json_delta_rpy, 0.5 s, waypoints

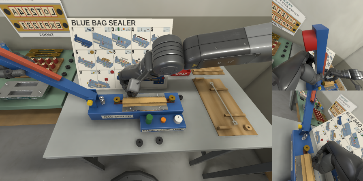R 452 -5 92, 0 0 -100, 66 75 0, 10, tips 15 28 125, 15 62 125, 7 44 65, -10 42 58, -21 41 53. L 432 269 243, -3 -99 -17, -100 3 0, 16, tips 15 -25 124, 15 -66 126, 6 -45 62, -10 -43 55, -22 -41 51. Base. Head -4 40. Camera 168 -4 444, 63 -6 -77, -7 -100 1

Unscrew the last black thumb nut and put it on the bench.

{"right": {"position": {"x": 1.3, "y": -0.1, "z": -1.0}, "grip": 0.00, "thumb": {"thumb_x": 0.8, "thumb_y": 4.4, "thumb_z": -0.7}, "index": {"index_x": 0.4, "index_y": -5.0, "index_z": -1.2}, "middle": {"middle_x": 0.0, "middle_y": 0.1, "middle_z": 0.3}, "ring": {"ring_x": -0.1, "ring_y": 0.5, "ring_z": -0.4}, "little": {"little_x": 0.4, "little_y": -0.1, "little_z": 0.6}}, "left": {"position": {"x": -0.3, "y": 0.2, "z": 0.4}, "grip": 0.01, "thumb": {"thumb_x": 2.3, "thumb_y": -15.0, "thumb_z": -3.2}, "index": {"index_x": 2.1, "index_y": 15.6, "index_z": -4.3}, "middle": {"middle_x": 0.0, "middle_y": -0.1, "middle_z": 0.0}, "ring": {"ring_x": -0.1, "ring_y": -0.2, "ring_z": -0.3}, "little": {"little_x": 0.4, "little_y": 0.0, "little_z": 0.0}}, "base": {"forward": 0.2, "left": -0.1, "turn_left": 0.0}}
